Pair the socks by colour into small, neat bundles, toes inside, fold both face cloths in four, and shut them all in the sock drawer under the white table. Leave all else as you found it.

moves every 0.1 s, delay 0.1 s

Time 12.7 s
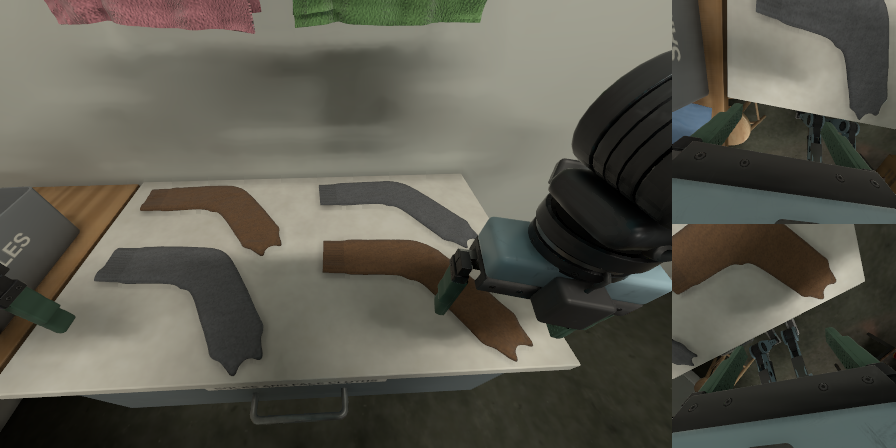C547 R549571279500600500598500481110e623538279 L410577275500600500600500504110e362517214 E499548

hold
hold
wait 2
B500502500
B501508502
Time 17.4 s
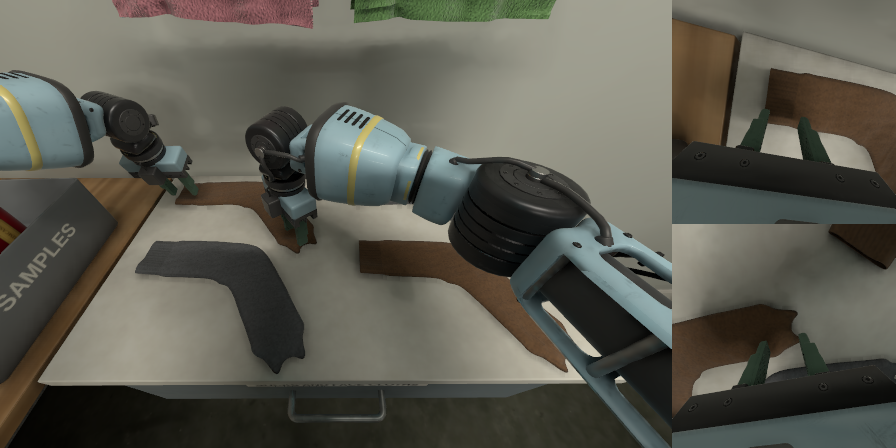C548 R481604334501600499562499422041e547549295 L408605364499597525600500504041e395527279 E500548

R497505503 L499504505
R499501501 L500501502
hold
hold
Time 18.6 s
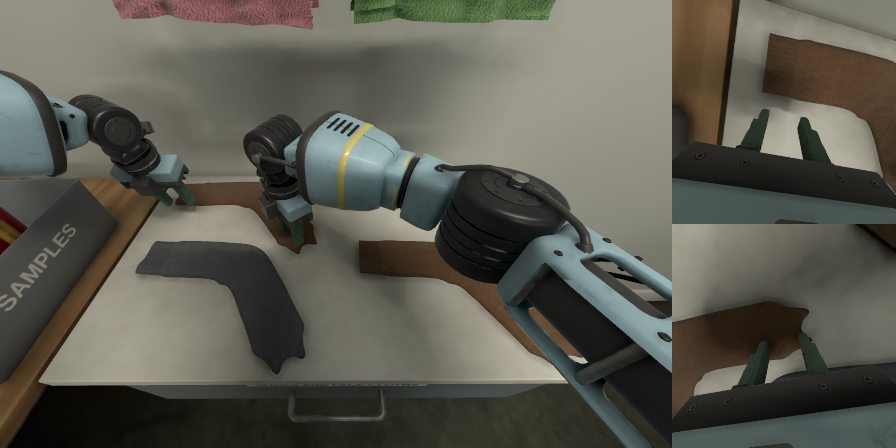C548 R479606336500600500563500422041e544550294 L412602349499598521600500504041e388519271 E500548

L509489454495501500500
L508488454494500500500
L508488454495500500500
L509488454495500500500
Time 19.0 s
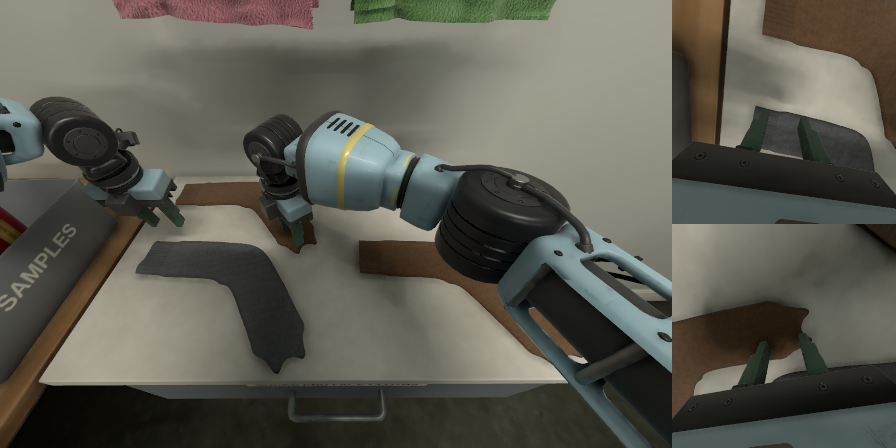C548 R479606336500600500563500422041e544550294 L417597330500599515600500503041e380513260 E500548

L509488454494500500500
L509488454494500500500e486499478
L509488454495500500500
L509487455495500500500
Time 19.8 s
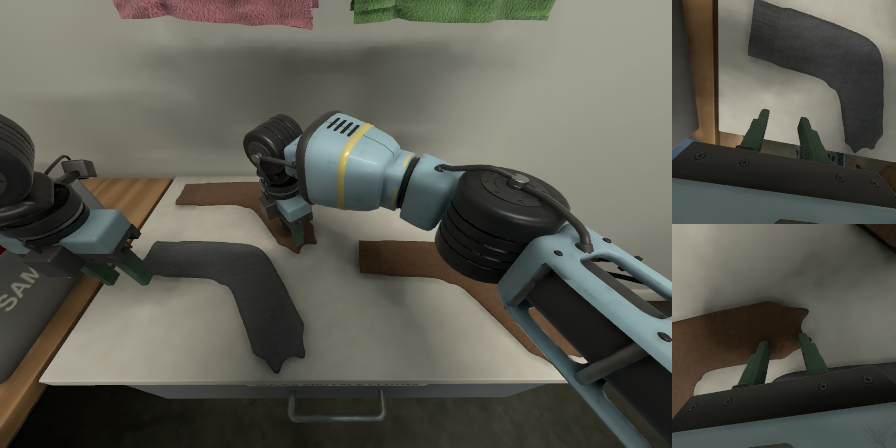C548 R479606336500600500563500422041e544550294 L425587292500600502600500503041e371510241 E500548

L502498492
hold
L500500500499500500500
hold
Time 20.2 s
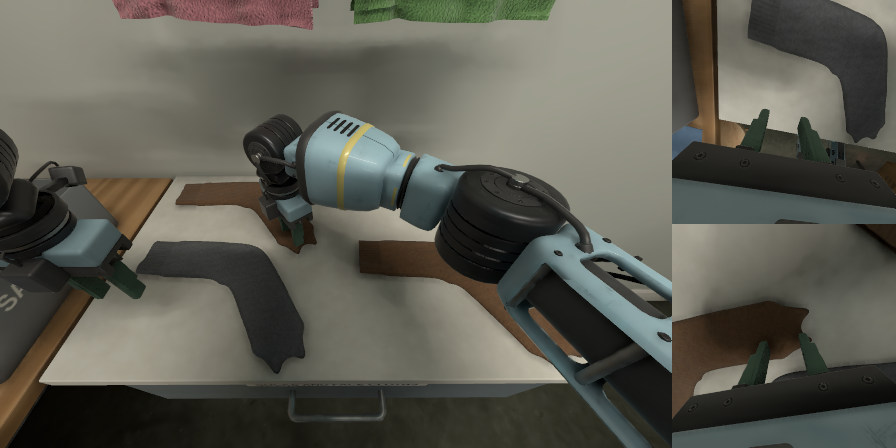C548 R479606336500600500563500422041e544550294 L427585288500600501600500503041e370510239 E500548

hold
hold
L499500500
L497499501500499500500
L495499501501498500500
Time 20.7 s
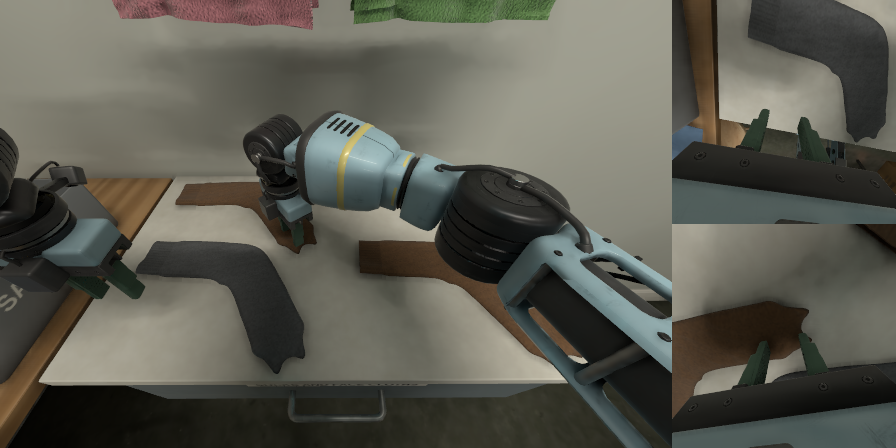C548 R479606336500600500563500422041e544550294 L426585288500600500600500503041e370510239 E500548

L493499501501497500500
L490498501501497501500e497501493
L487497502501496501500e496500490
L485497502502495501500e495501488
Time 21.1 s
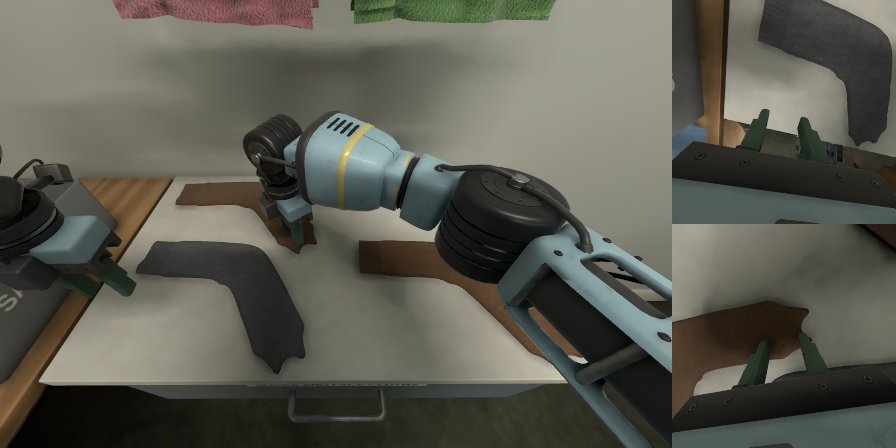C548 R479606336500600500563500422041e544550294 L423584288499600502600500507041e368511237 E500548

L484496501502495500500e494503486
L483496500501495500500e494505486
L481497500501494500500e493507484
L480498500502493500500e493508483
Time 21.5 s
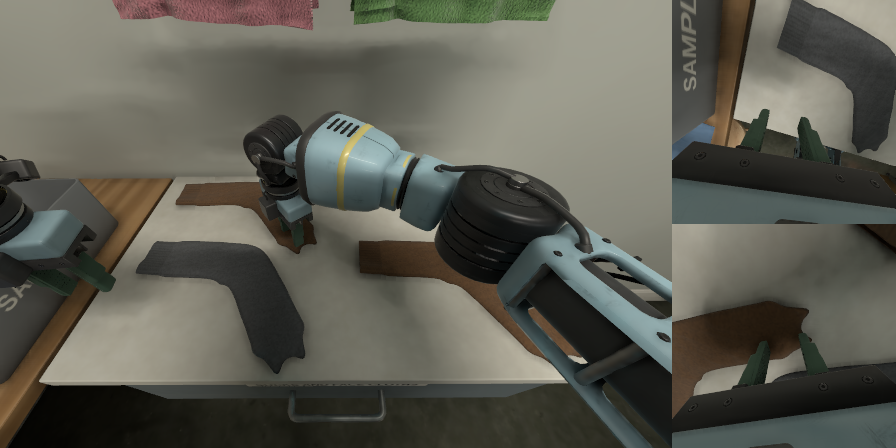C548 R479606336500600500563500422041e544550294 L415583289499600504599500515041e366513231 E500548

L480499500502493499500e493509483
L481500499502493499500e493512484
L482501498501493499500e493514485
L483502498501494498500e494514485
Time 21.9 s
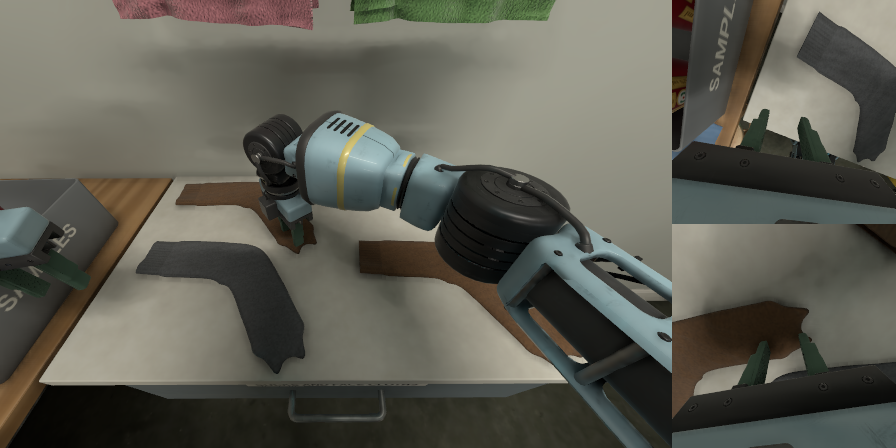C548 R479606336500600500563500422041e544550294 L407583288500600507597498526041e363518223 E500548

L485503499501494497500e494517486
L487504499501494497500e494521488
L489506499501495497500e495521490
L492507500500496497500e496521494
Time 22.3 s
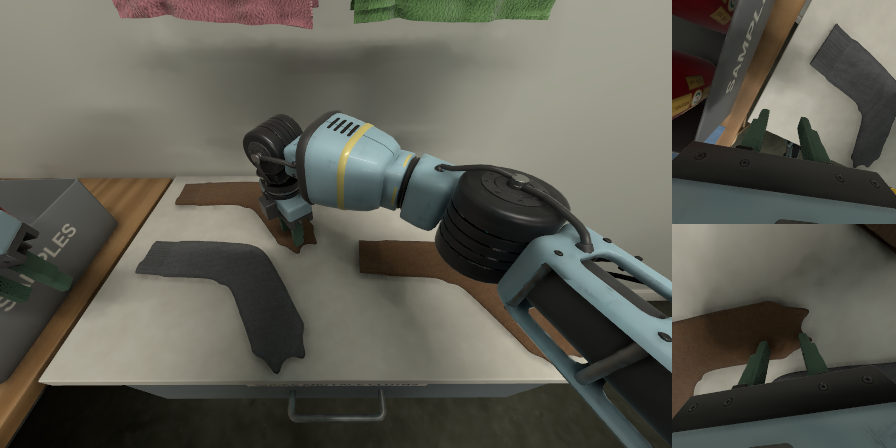C548 R479606336500600500563500422041e544550294 L401584288504600508594493534041e360526217 E500548

L496508502500497496500e497523498
L499509503500498496500e497526499
L502509504500500496500e498525503
L505509505500501496500e500524508
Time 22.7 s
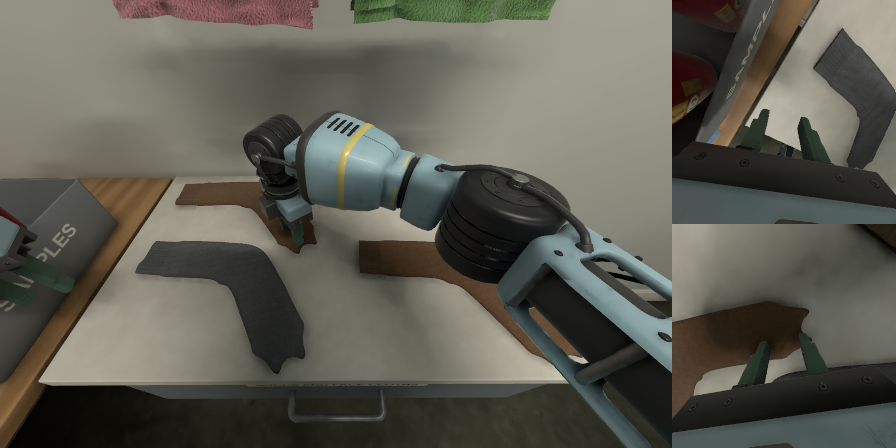C548 R479606336500600500563500422041e544550294 L400588289509599509592488537041e359536215 E500548

L508509507500501497500e500523510
L511508509500502497500e502522513
L513506511500504498500e503519517
L514506510499505499500e504518519
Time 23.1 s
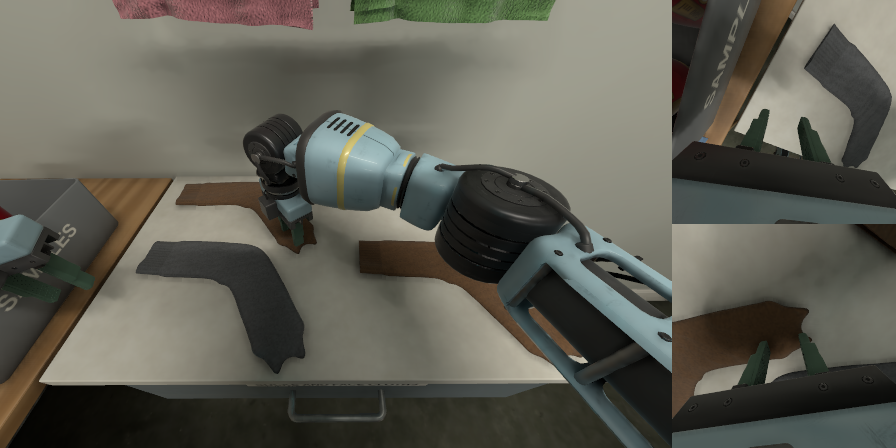C548 R479606336500600500563500422041e544550295 L404591292515599509592483535041e359546219 E500548

L516504511500505499500e505514520
L517502512500505500500e505512520
L517501512500506501500e507510523
L517500512500506501500e507508522
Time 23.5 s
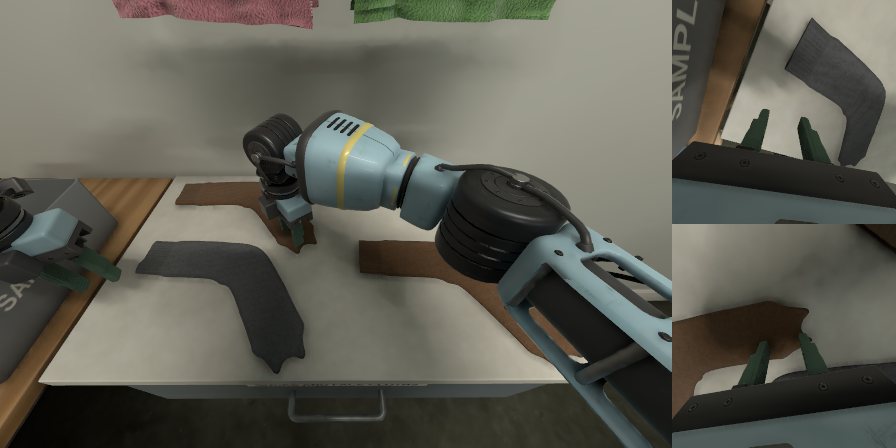C548 R479606336500600500563500422041e544550294 L410593297516599507595483527041e361552228 E500548

L516498512501506502500e508503523
L515497512501506503500e507501521
L515496511501506503500e509498523
L514496510501506504500e508495521
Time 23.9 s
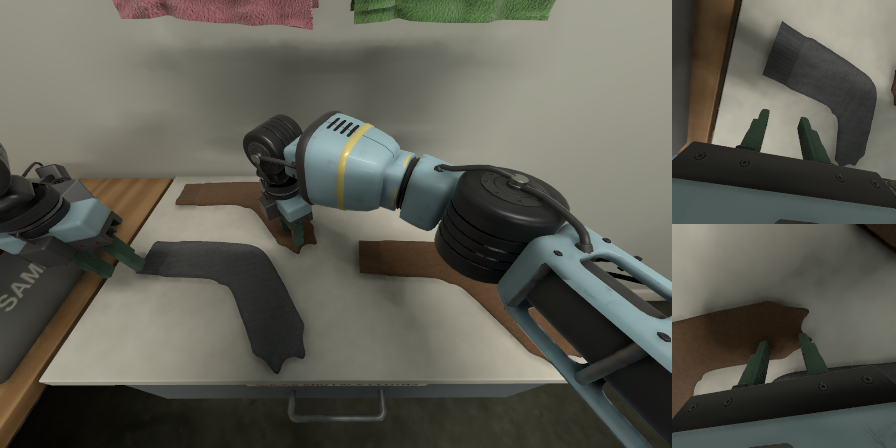C548 R479606336500600500563500422041e544550294 L417592303513599507597486518041e364554238 E500548

L512495510501505504500e507495518
L510494509501505504500e507494517
L509495508501505504500e507496515
L508495507501504504500e507495514
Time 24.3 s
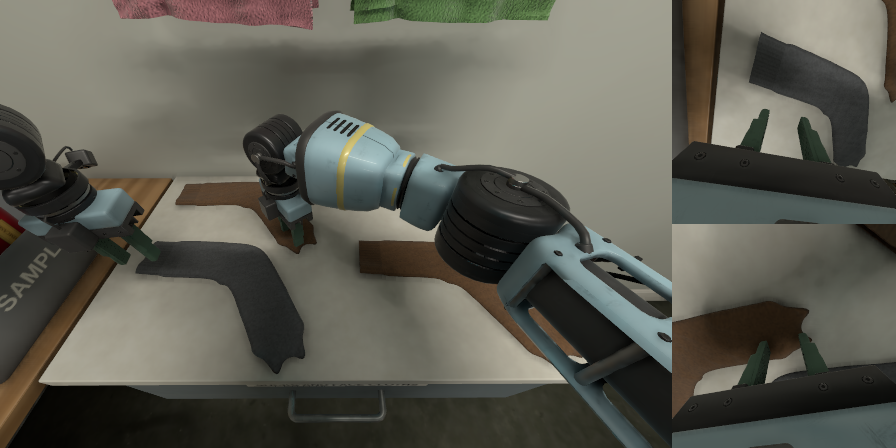C548 R479606336500600500563500422041e544550294 L422589307507600507599492510041e367552246 E500548

L507495506501503504500e506494512
L506495505501503503500e505494510
L504496504501502503500e504494508
L503497503501502502500e503495506
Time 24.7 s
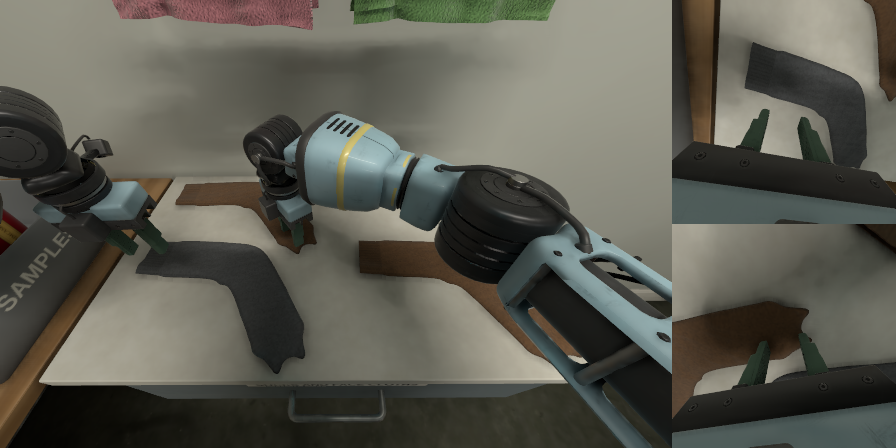C548 R479606336500600500563500422041e544550294 L425587309502600508600498505041e369550252 E500548

L502498502500501502500e502497504
L501499501500501501500
L501499501
L500500500
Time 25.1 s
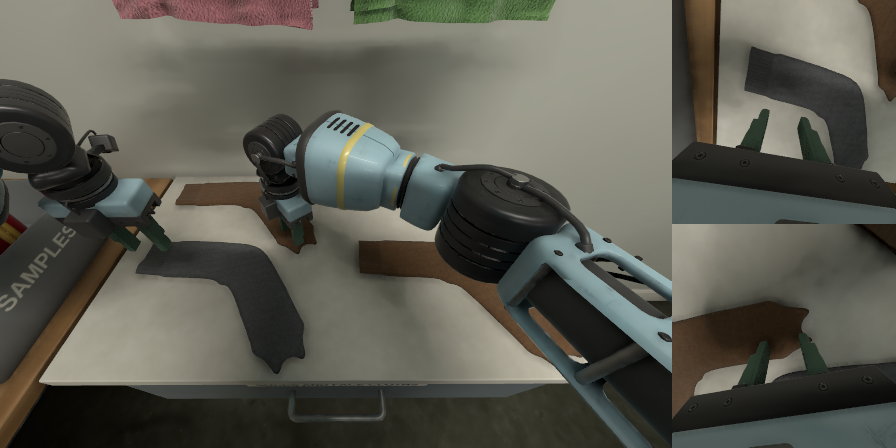C548 R479606336500600500563500422041e544550294 L426587310500600509600500503041e370548254 E500548

hold
hold
L498501505
L496502511501500500500
L493504519502500500500
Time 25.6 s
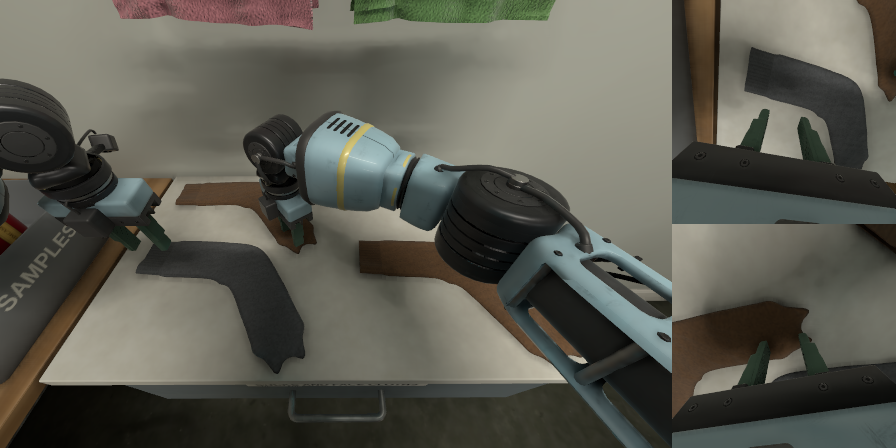C548 R479606336500600500563500422041e544550294 L425587311500600509600500503041e371549254 E500548

L490505526503500500500
L489507532503500500500
L488509536504500500500
L488510538504500500500
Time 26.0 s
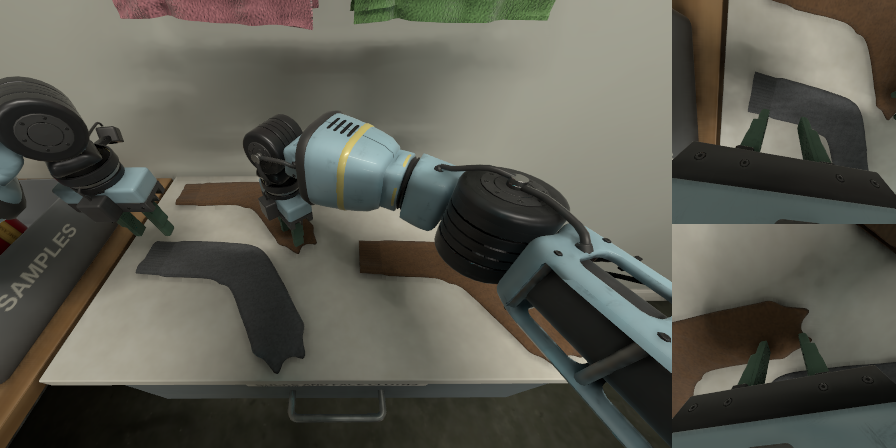C548 R479606336500600500563500422041e544550294 L421589322500599512600500503041e373550257 E500548

L488511538505499500500
L489512538505499500500e510502512
L489513538505500500500e511502513
L490513538504500500500e514504515
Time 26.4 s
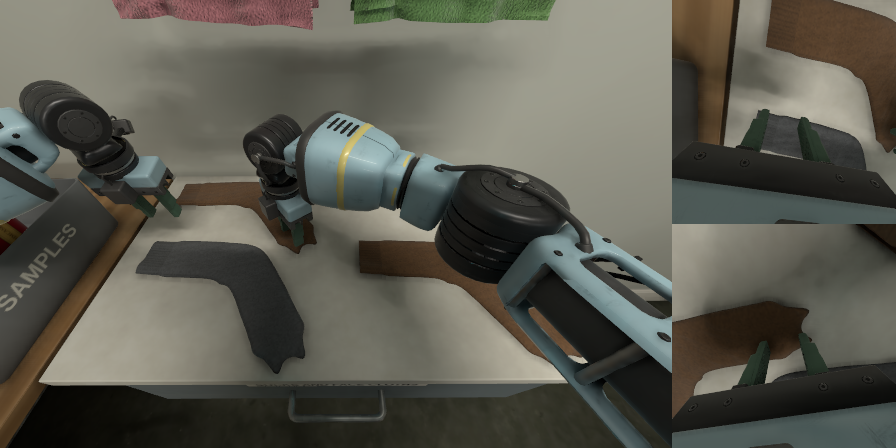C548 R479606336500600500563500422041e544550294 L416594338500598518600500504041e377552262 E500548

L491514537504500500500e515505515
L492515537505500501500
L492515537504500501500
L494514532502500500500
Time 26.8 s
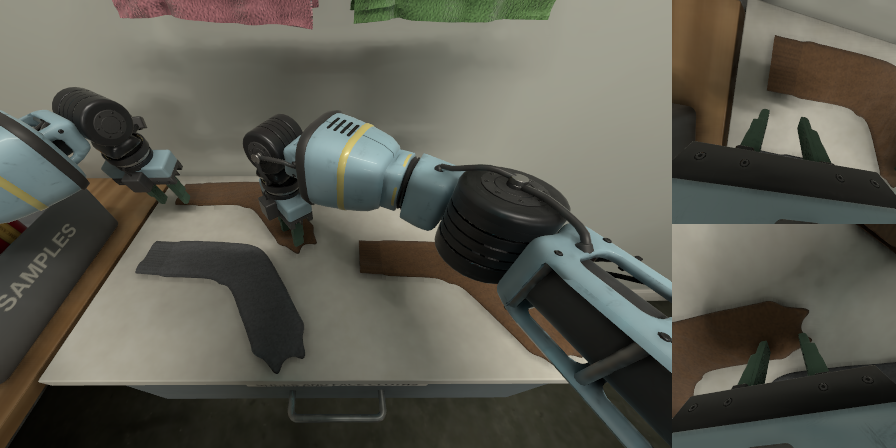C548 R479606336500600500563500422041e544550294 L411600354499597524600500504041e383554269 E500548

L496513527
L497510520
L498506513
L499503507
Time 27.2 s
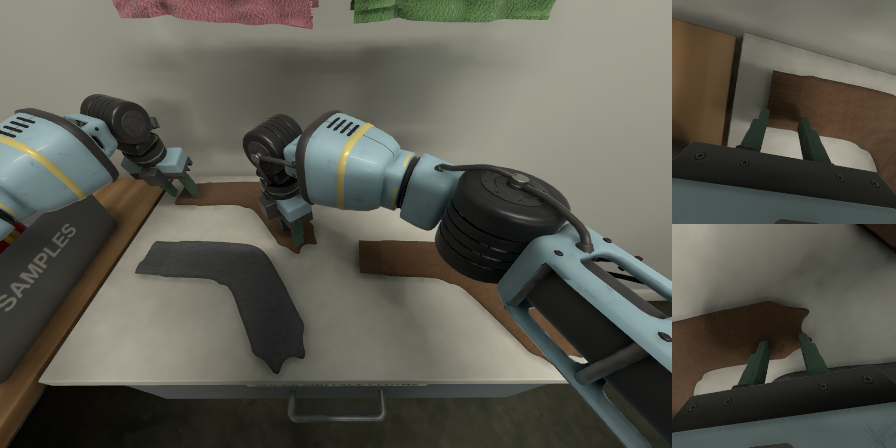C548 R479606336500600500563500422041e544550294 L409606366499597525600500503041e392555277 E500548

L500501502501500500500
hold
hold
hold
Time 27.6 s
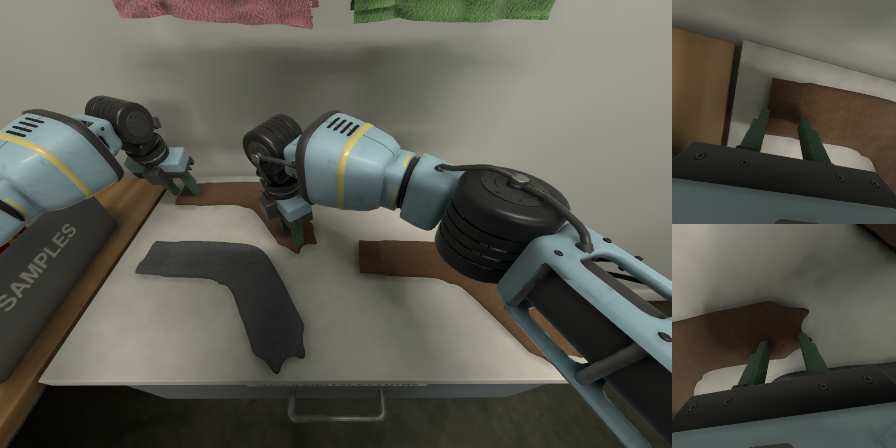C548 R479606336500600500563500422041e544550294 L408606368499597526600500503041e393556278 E500548

R500502500 L500502500
R500503500 L500503501
R500503500 L500503501
R500503500 L500503501
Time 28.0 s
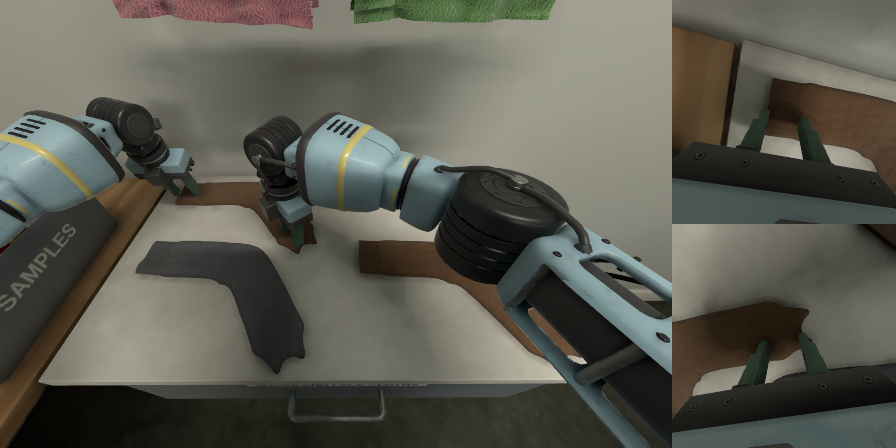C548 R479607336500600500563500422041e544550294 L408607368499597526600500503041e393556278 E500548

R500503500 L500504501
R500503500 L500504501
R500504500 L500503501
R500504500 L500503501
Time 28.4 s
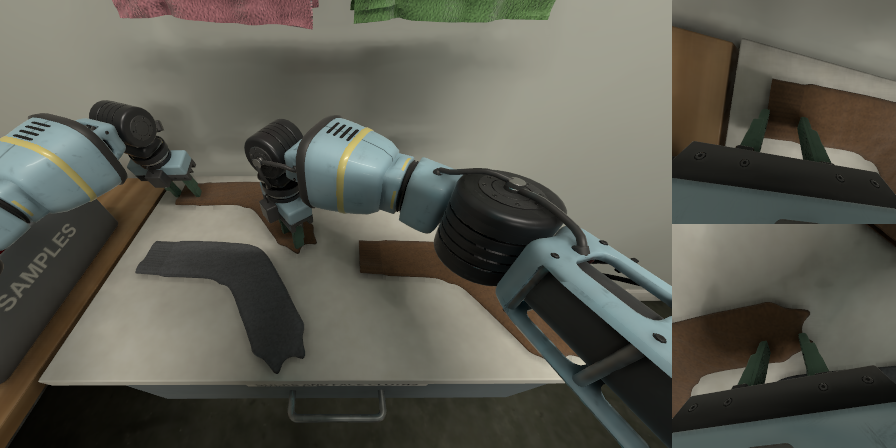C548 R479608336500600500563500422041e544551294 L408608368499597526600500503041e394556278 E500548

R500503500500500500497 L500503501
R500503500 L500503500
R500504500 L500503500500500500497
L500504501
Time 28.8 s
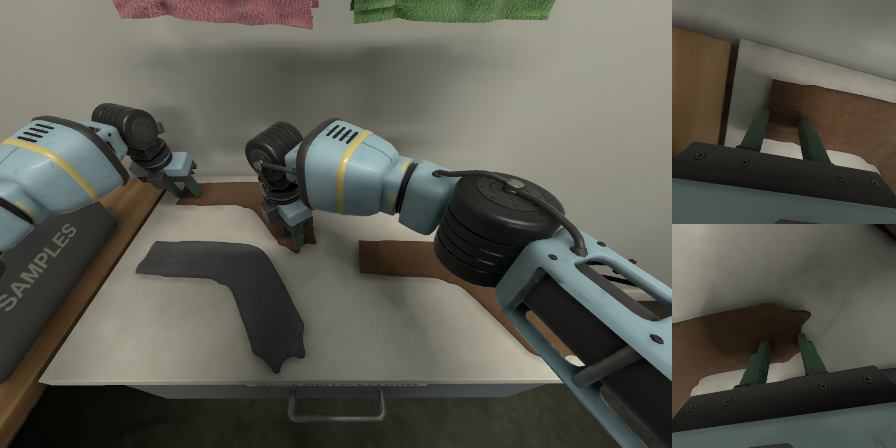C547 R479609336500600500563501422039e544552294 L408610369499597526600500503041e394557278 E500548

hold
hold
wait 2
R500504500499500499493 L501503501500500500493
R499504501 L503504501
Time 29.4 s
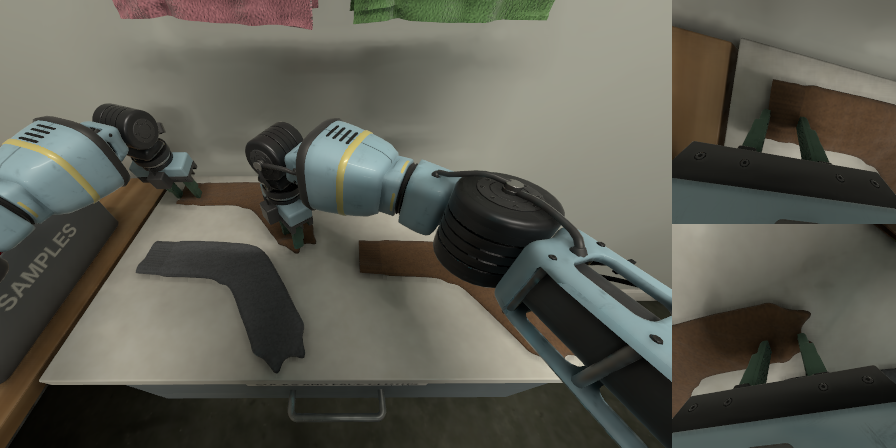C547 R479609336499600501563501422039e544552294 L408610369499597526600500504038e395557279 E500548

R498504502499500500494 L504504500500500499495
R498503502 L504504500
R498503502500500500495 L503504500499500500494
R498504503 L504504501
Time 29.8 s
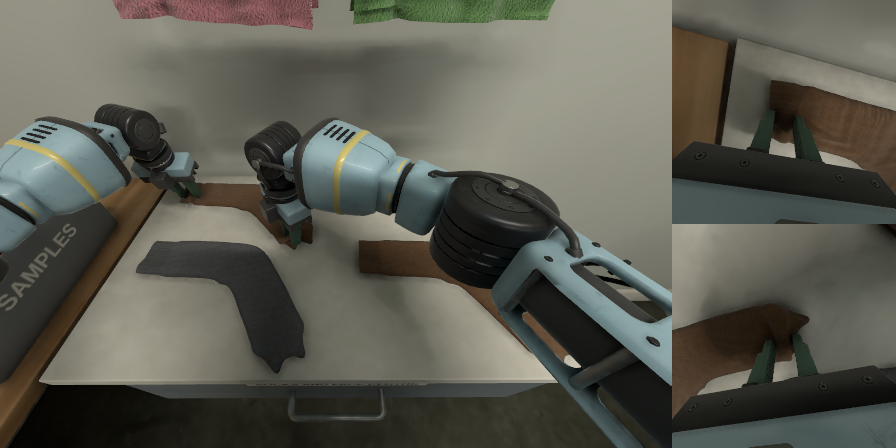C547 R478609337500600500563500422026e542552294 L409610369499596527600500504027e395557279 E500548

R498503503499500499494 L503504501500500500494
R498503503 L503504500
R498504503500500500495 L503504500499500500495
R498504503 L503504500
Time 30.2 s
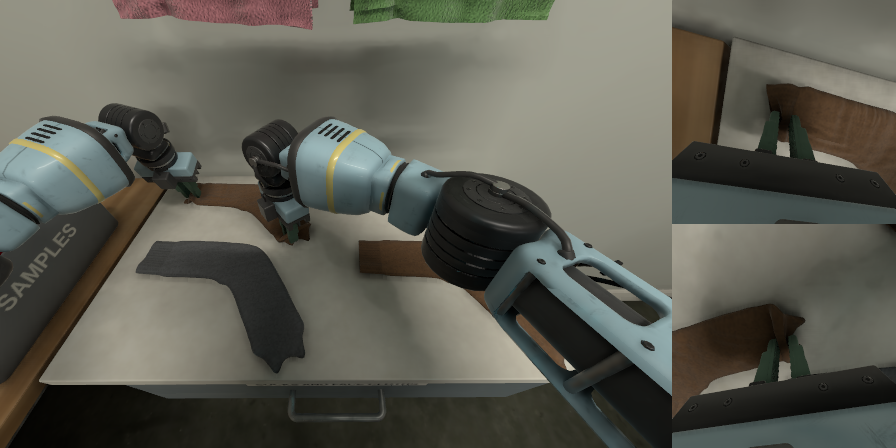C547 R477609338500600500563500422015e539551293 L411610369499596527600500504015e395557279 E500548

R498503503500500500497 L503505500500500500496
R498503503 L503504500500500499500
R499504502 L502504500
R499504502
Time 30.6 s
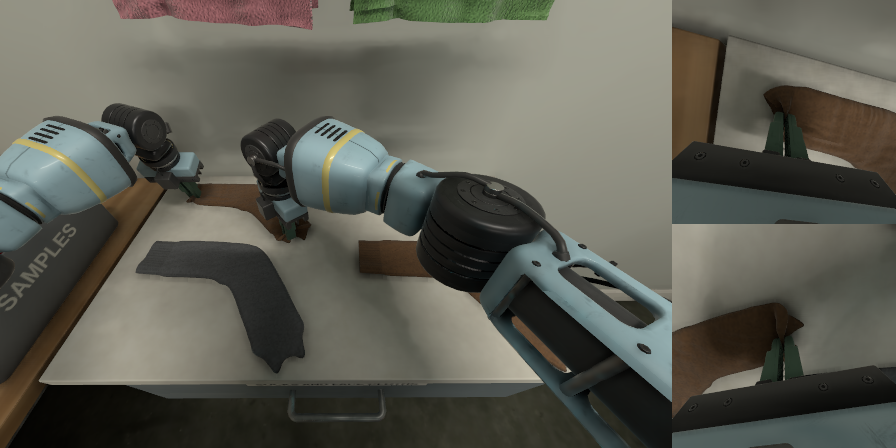C547 R476609339500600500563501422005e538551293 L412610369499596526600500504004e396557279 E500548

L501505500
hold
R500503500
hold
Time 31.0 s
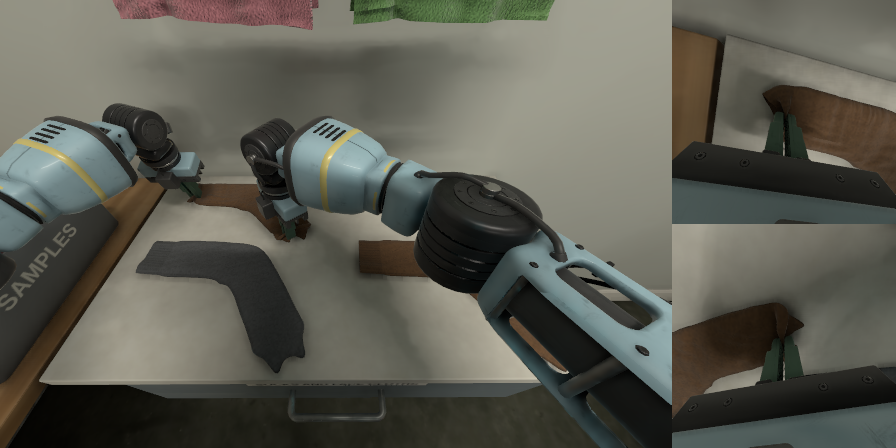C547 R476609339500600500563501422005e537551292 L412610369499596526600500504004e396558279 E500548

hold
R500504501 L500504500
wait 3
R500503500
hold
L500505500
R500504501
L500504500
hold
hold
R500503500
L500505501
hold
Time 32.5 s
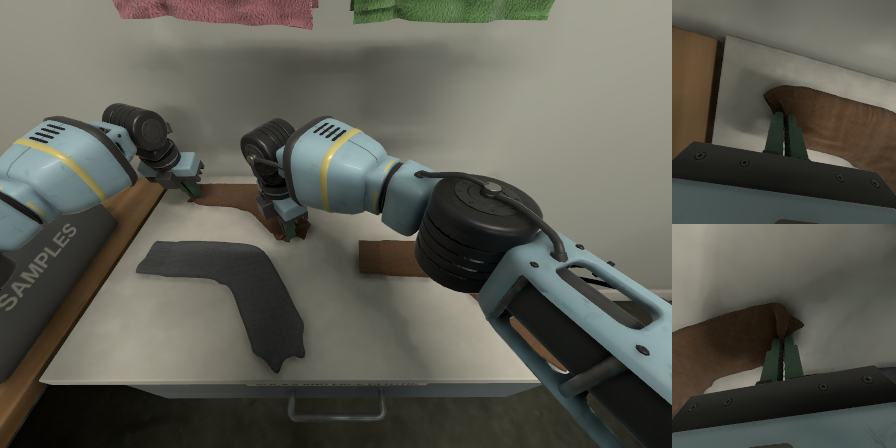C547 R476609339500600501563501422005e537551292 L412610369499596526600500504004e396558279 E500548

R500504501 L500504500
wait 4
R500503500 L500505500
hold
hold
R500504500
L500504500
hold
hold
L500505500
hold
hold
L500504500
hold
hold
L500505500
hold
hold
L500504500
hold
hold
L500505500
hold
hold
L500504500
hold
hold
L500505500
hold
hold
L500504500
hold
hold
hold
R500499500 L500500499
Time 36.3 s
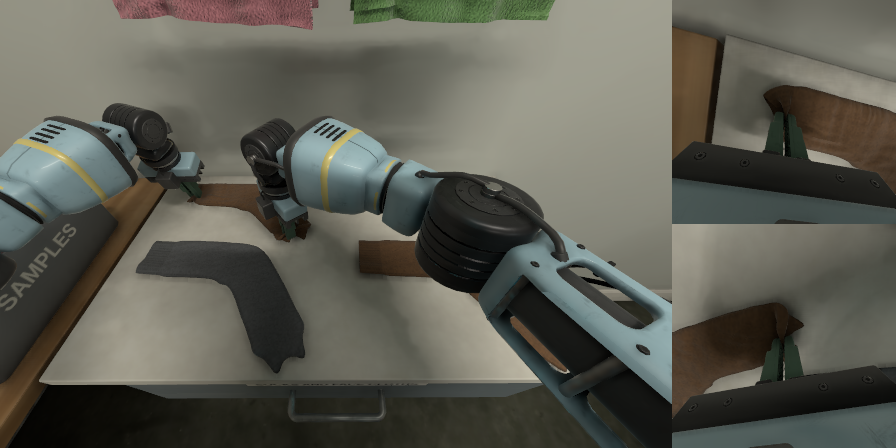C547 R476609339500600501563501422005e538551292 L412610369499596526600500504004e396558279 E500548

R500494499499500499500 L501495498
R501486496499500499495 L502487496499500500495
R502479493 L503480494500501500500
R505476489 L506478489502501500500
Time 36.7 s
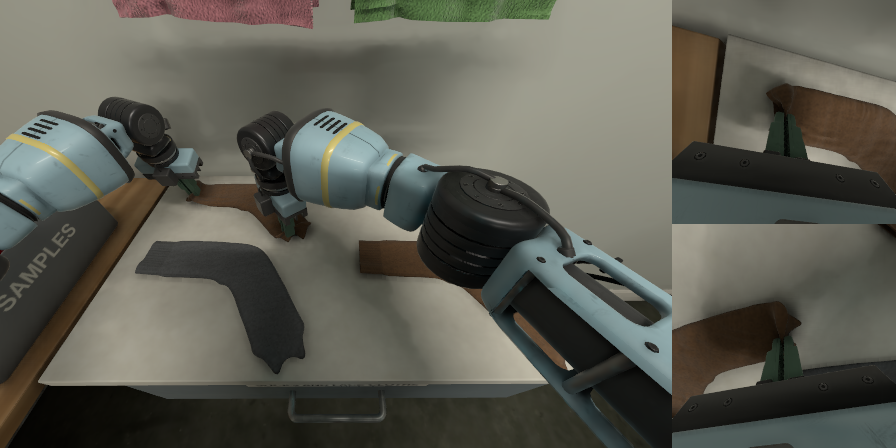C548 R476605337501600500563499422003e538549292 L413606368499597525600500504003e395557279 E500548

R508476484 L510479485504501500500
R511478478499501500500 L513481480505501501500
R514479474 L516483476505501500500
R518481474499501500500 L518485475505501500500
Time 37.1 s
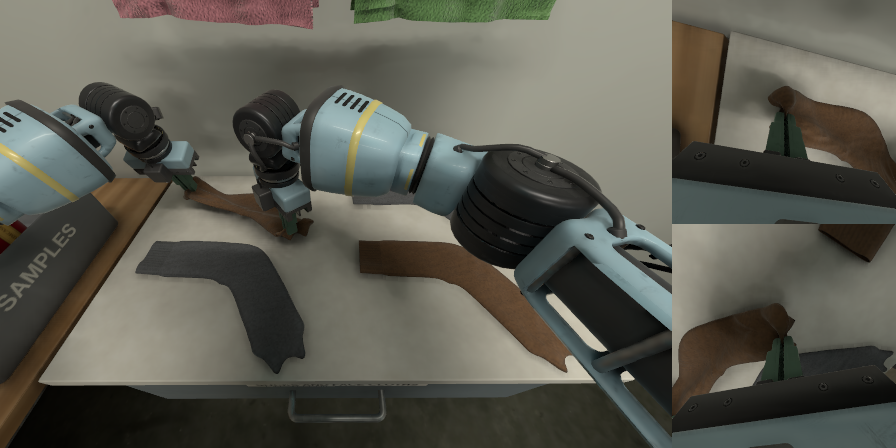C548 R480595330500600500562500422003e548545296 L418597360499595532600501502003e388555274 E500548

R520483473 L520486475505501500500
R521485475499502500500 L522487478505501500500e489496490
R522486479 L523488481505501500500
R523488483 L524488486504501500500
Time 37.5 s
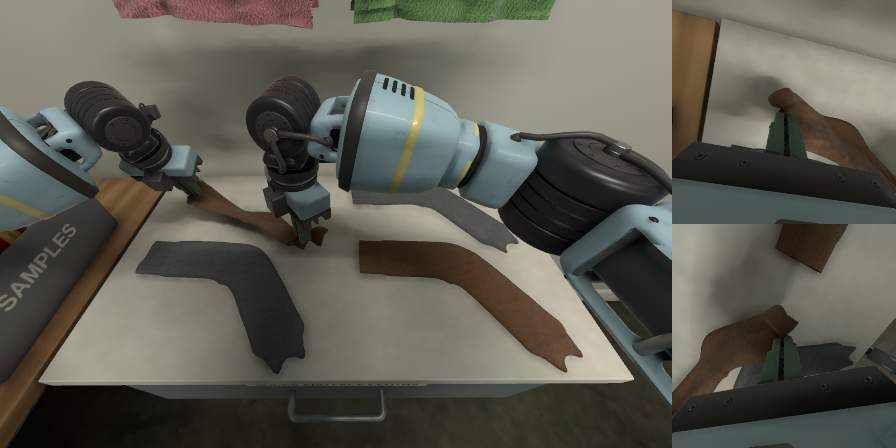C548 R489588319500600500561500420003e561543298 L427591350499592540600500500003e382554268 E500548

R523490487 L525489489502501500500
R525490490500501500500 L527489492501501500500
R527491490 L528490493501501500500
R529491490 L530490493
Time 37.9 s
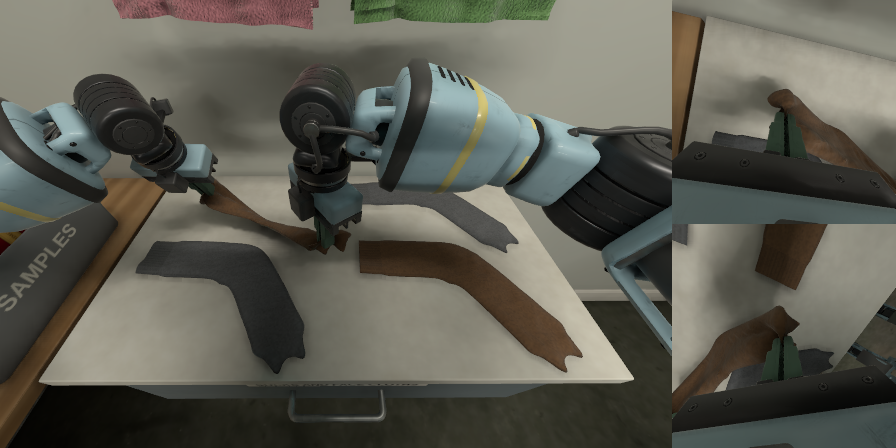C548 R500583314500600500560500420003e573541298 L439586346500590543600500499003e383553270 E500548

R530491491499501499500 L532490493501501500500
R532492492e531487493 L533490494e516494514
R533493493e533485491 L534491494501501500500
R533493494500501500500e534489489 L535491495
